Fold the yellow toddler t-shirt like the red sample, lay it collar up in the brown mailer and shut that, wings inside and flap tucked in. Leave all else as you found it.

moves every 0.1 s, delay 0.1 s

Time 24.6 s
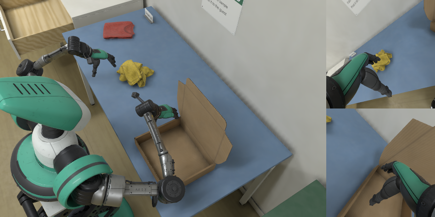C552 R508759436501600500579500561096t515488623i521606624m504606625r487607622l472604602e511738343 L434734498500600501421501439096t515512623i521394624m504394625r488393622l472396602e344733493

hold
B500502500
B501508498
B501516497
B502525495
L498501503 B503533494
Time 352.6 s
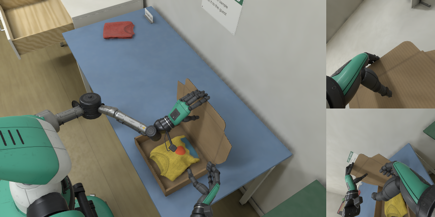C552 R540725358464502593593514535070t515504624i521589625m504589625r488590622l472592608e476739245 L545712420585525547478597488096t515513623i521391623m504393625r488393622l472396602e426734439

L495502497i500505502
L495502497
L495503498i499506502
L495504498
L495504498i499507502r500501500
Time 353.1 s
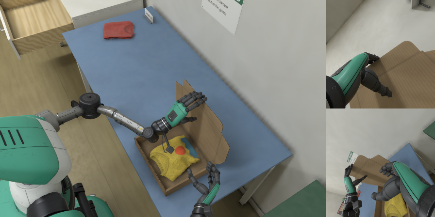C552 R540725358464502593593514535070t515504624i521589625m504589625r488590622l472592608e476739245 L543713419585525547478597488096t515513623i521391623m504393625r488392622l472396602e425735440

L496505498i500508503
L496505498
L496506498i500509503r500502500e498499502
L496507498i500511504
L497508499i500512504
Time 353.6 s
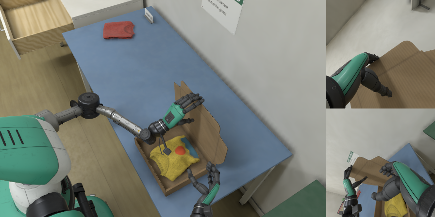C552 R540725358464502593593514535070t515504624i521589625m504589625r488590622l472592608e476739245 L540713417585524547479597488096t515513623i521390623m504393625r488392621l472396602e424736441

L497509499i500513504
L502500501500500500500r500503501
L504500502i499515504
Li499514504r500503501
Lr499500500
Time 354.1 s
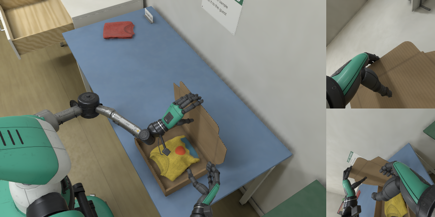C552 R540725358464502593593514535070t515504624i521589625m504589625r488590622l472592608e476739245 L539713417585523547480597488096t515513623i521394624m504393625r488394622l472396602e424736441

Lr500499500
hold
hold
Li500511503
Li500512503
Li500513503
Li499514503
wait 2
Li500513503
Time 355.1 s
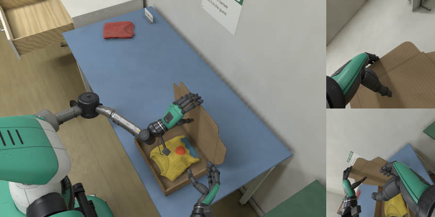C552 R540725358464502593593514535070t515504624i521589625m504589625r488590622l472592608e476739245 L539712416585523547480597488096t516512623i521396624m504393625r488393622l472396602e424736441

hold
hold
hold
hold
hold
hold
hold
hold
hold
hold
Li499513503
hold
hold
hold
Li500512503
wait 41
Li499513503
hold
hold
hold
hold
hold
L503505502501500500500
L505505503502500498500
L507505504503500496500i500512503
L508505505503500494500
L508505505504500493500
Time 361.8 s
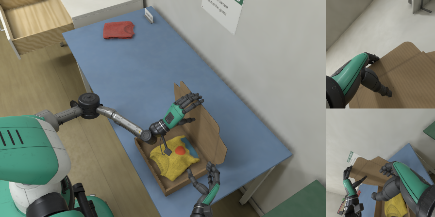C552 R540725358464502593593514535070t515504624i521589625m504589625r488590622l472592608e476739245 L541712417586517547485598491096t516512623i521397625m504393625r488393622l472396602e424736440

L508505505504500493500
L508505505504500494500
L507504504503500494500
L506504503503500495500
L505504503503500496500
